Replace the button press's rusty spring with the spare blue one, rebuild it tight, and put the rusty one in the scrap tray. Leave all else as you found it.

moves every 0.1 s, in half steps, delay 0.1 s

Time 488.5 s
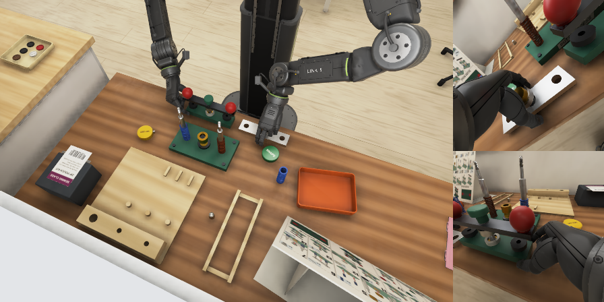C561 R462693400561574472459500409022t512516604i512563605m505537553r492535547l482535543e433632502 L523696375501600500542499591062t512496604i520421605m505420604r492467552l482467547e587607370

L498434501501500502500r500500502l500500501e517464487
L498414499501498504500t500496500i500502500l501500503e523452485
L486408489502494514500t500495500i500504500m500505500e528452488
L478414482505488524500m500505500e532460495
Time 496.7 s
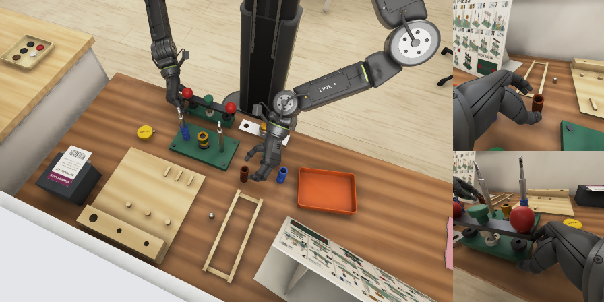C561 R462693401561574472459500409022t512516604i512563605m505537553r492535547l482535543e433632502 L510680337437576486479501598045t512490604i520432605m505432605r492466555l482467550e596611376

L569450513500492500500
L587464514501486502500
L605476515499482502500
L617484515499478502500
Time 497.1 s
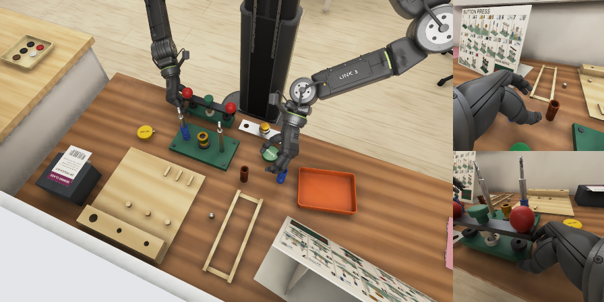C561 R462693401561574472459500409022t512516604i512563605m505537553r492535547l482535543e433632502 L522672338437576482473501596045t512490604i520432605m505432605r492466555l482467550e606604378

L619492515499476502500
L596510507501476502500e541474525
L566528499501480502500
L529536491501486502500
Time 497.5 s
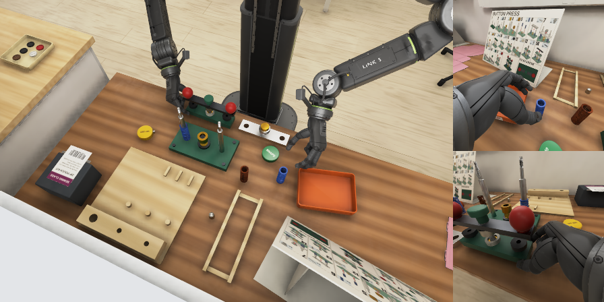C561 R462693401561574472459499409022t512516604i512563605m505537553r492535547l482535543e433632502 L540672340439575474461500592045t512490604i520432605m505432605r492466555l482467550e618598385

L503534491
L492522494
hold
L498502501
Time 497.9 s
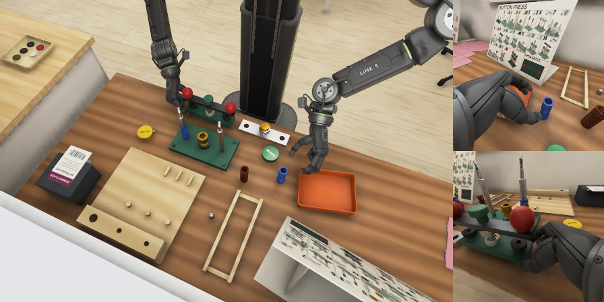C561 R462693400561574472459500409022t512516604i512563605m505537553r492535547l482535543e433632502 L542677338440574471456500590045t512490604i520432605m505432605r492466555l482467550e616601385

hold
hold
L489508497e493518506
L479516494e486532508
L470528490e476544509
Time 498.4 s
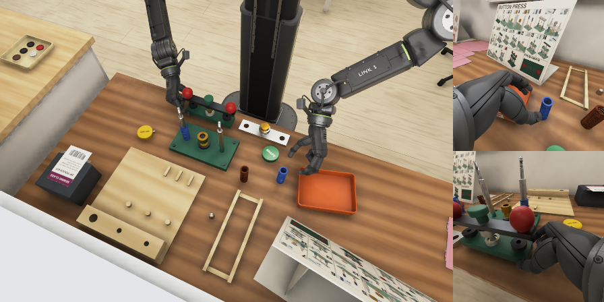C561 R462693401561574472459500409022t512516604i512563605m505537553r492535547l482535543e433632502 L541678338440575471457500590045t512490604i520432605m505432605r492466555l482467550e616602385

L465532487e471548509
L465532487e470548511
L469526488e474542512
L481516493e484528509
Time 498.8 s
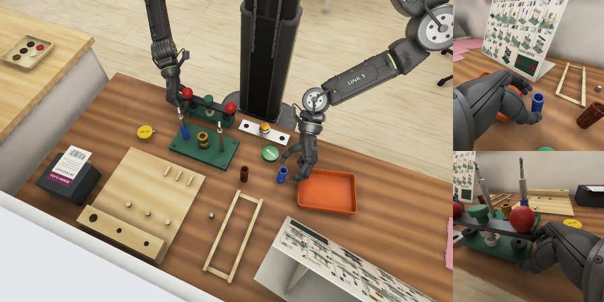C561 R462693401561574472459500409022t512516604i512563605m505537553r492535547l482535543e433632502 L535683335440575471457500590045t512490604i520432605m505432605r492466555l482467550e611609387

hold
hold
Lt500497500i500503500m500503500
L501498502500502500500t500491500i500508500m500508500
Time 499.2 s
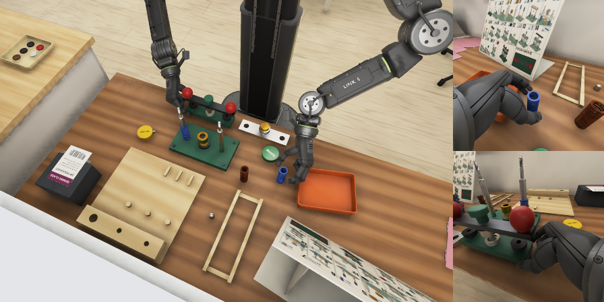C561 R462693401561574472459500409022t512516604i512563605m505537553r492535547l482535543e433632502 L534685334440575471456500590045t512490604i520432605m505432605r492466555l482467550e609613388

Lt500488500i500512500m500512500
Lt500489500i500513500m500512500
Lt500490500i500506500m500510500
Lt500498500i500506500m500505500
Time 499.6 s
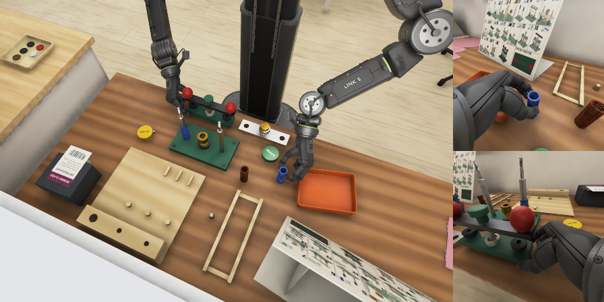C561 R462693401561574472459500409022t512516604i512563605m505537553r492535547l482535543e433632502 L534685334440575472457500590021t512478604i520445606m505445605r492466555l482467550e610613388

Li499503499m500500499
Lt501495498i499505498m500502498r500500499l500500499
L499498502t501491497i499505498r500500497l501500498
L499482502m500502499
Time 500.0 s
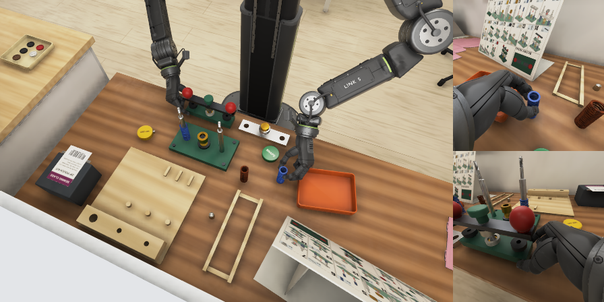C561 R462693401561574472459500409022t512516604i512563605m505537553r492535547l482535543e433632502 L534685334440575472457500590019t512478604i520446605m505447604r492466555l482467550e610612388

L499462502i499506499m500504499l501499498
L499436502r500500498l501500498
L495416504t502492499r500500498l500500498
L484400509498506501500
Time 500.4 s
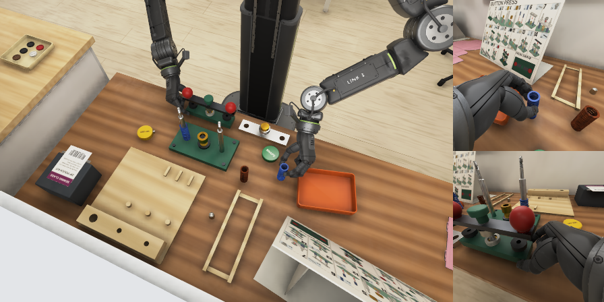C561 R462693401561574472459500409022t512516604i512563605m505537553r492535547l482535543e433632502 L533678335440575472457500590018t512477604i520447606m506447605r492466552l483467547e611610387

L470392517498512501500m499503499r500500498l500500498
L454388526499518498500e511456480
L441382532499520498500e503462476
L434382536499524498500r500499498l500499499e494466473
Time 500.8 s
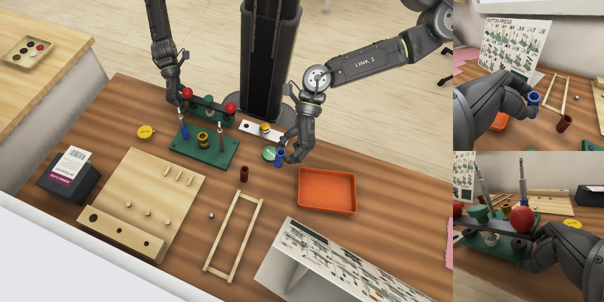C561 R462693401561574472459500409022t512516604i512563605m505537553r492535547l482535543e433632502 L528661337439575475463500593018t512478604i520447606m505448605r492467550l482467545e615603385

L428384538500526500500
L417396545500528500500
L407412551500530500500
L392438559500534500500r500499499l500499499
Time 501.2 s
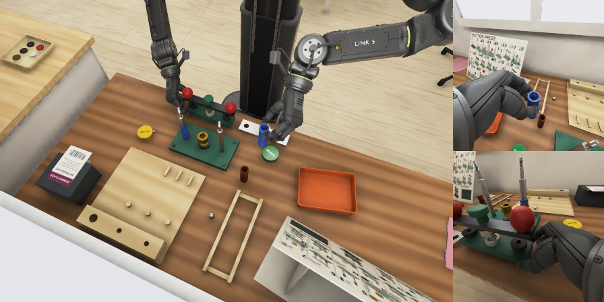C561 R462693401561574472459500409022t512516604i512563605m505537553r492535547l482535543e433632502 L516642344436575484477501597018t512478604i520447606m505448605r492466548l482466544e613599381

L387462561501536498500e423526458
L390482560501534498500e418528462
L403496554500528500500e424526470
L432512539500520500500e445526485
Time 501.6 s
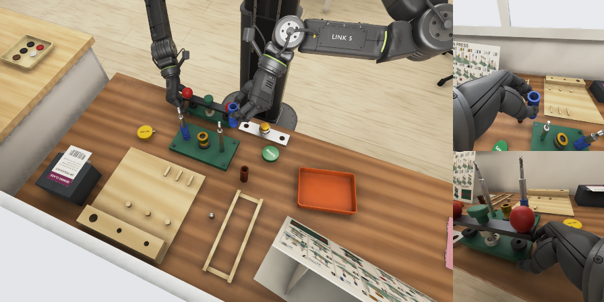C561 R462693401561574472459500409022t512516604i512563605m505537553r492535547l482535543e433632502 L497636354435576497496500600018t512478604i520447606m505448605r492465547l482465543e602603374

L461522524e470520496
L484520511500506500500e488514501
L495512506
hold
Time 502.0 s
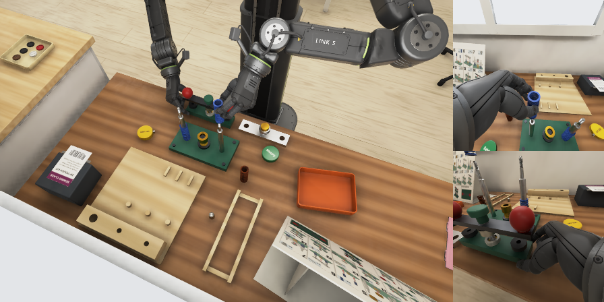C561 R462693401561574472459500409022t512516604i512563605m505537553r492535547l482535543e433632502 L490639358435576502503500600018t512478604i520447606m505448605r492465547l482465543e594607373

hold
hold
L501500502501500502500t500491497m500502499r499499499
L500504500501500504500
L500512500
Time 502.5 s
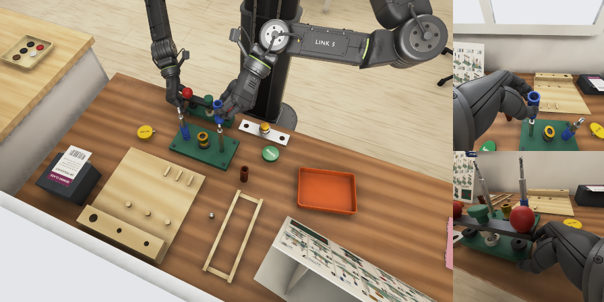C561 R462693401561574472459500409022t512516604i512563605m505537553r492535547l482535543e433632502 L490640358435576502503500600018t512477604i520447606m505448605r492465547l482465543e594607373

L501522502
L501536504
L501544504t502492498
L501542502
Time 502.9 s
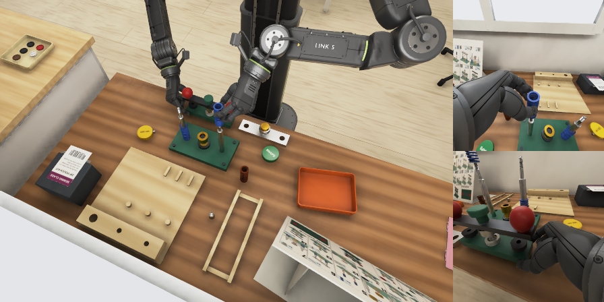C561 R462693401561574472459500409022t512516604i512563605m505537553r492535547l482535543e433632502 L490643358434575502503500600018t511477604i520447606m505447605r491464547l482465543e595609374

L501534502
L501520502
hold
hold
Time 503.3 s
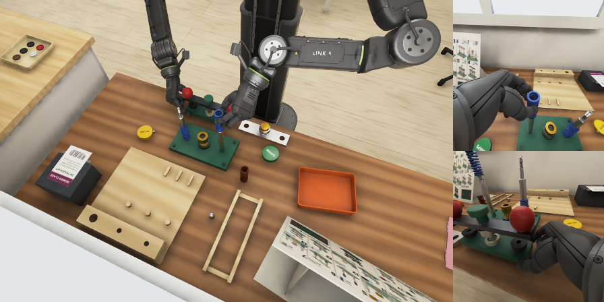C561 R462693401561574472459500409022t512516604i512563605m505537553r492535547l482535543e433632502 L490649358434575503503500600018t511477604i520447606m505447605r491464547l482465543e595611376

hold
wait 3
L501502502502500499500t503492498m500503499
L500504500
L500508500
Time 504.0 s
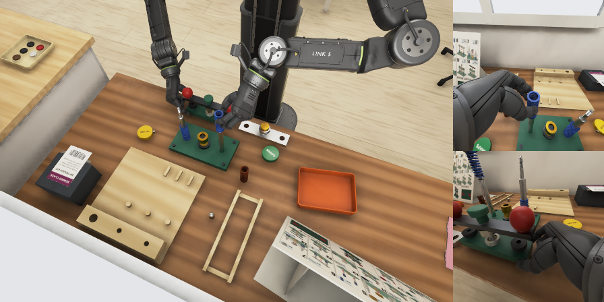C561 R462693401561574472459500409022t512516604i512563605m505537553r492535547l482535543e433632502 L490650358434575503503499600018t511477604i520447606m505447605r491464547l482465543e595612376

L501512502e495498497
L501516502
L501522502
L501538502
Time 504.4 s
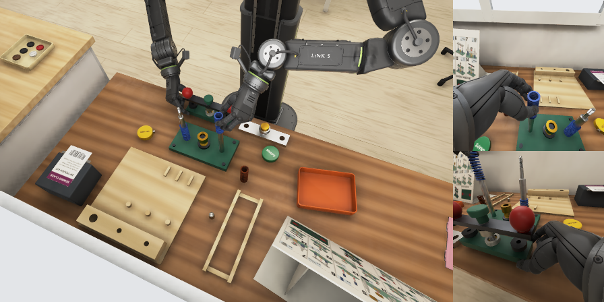C561 R462693401561574472459500409022t512516604i512563605m505537553r492535547l482535543e433632502 L490652358434575503503499600018t512477604i520447606m505448604r491464547l482465543e594612376

L501558504
L501576504
L501588504
L502594501e483534522
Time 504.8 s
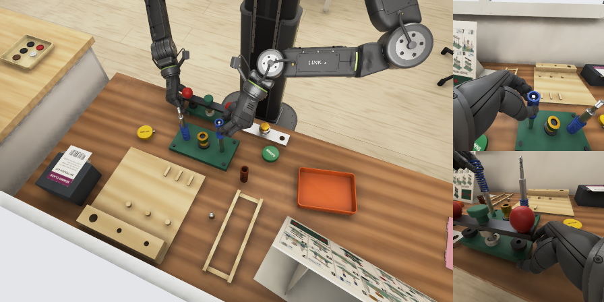C561 R462693401561574472459500409022t512516604i512563605m505537553r492535547l482535543e433632502 L490661358434575503503499600018t512477604i520447606m505448604r491464547l482465543e594615378

L502592501e481532520
L501576502
L501558504t500494499i500504499m500502500
L501532504t500498500i500502500m500501500
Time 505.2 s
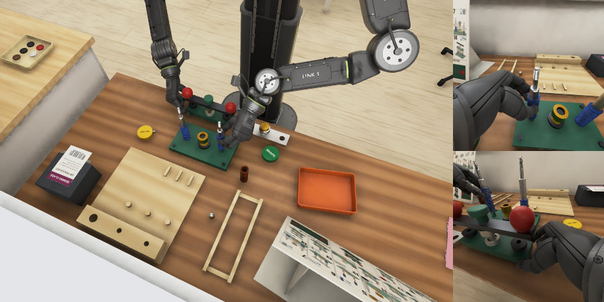C561 R462693401561574472459500409022t512516604i512563605m505537553r492535547l482535543e433632502 L490676358434575503503499600018t512477604i520447606m505448604r491464547l482465543e591621382

Lt500501500i500499500m500499500
L501504502t501501500
Lt501502500i500498500m500498500
Lt501502500i500497500m500497500
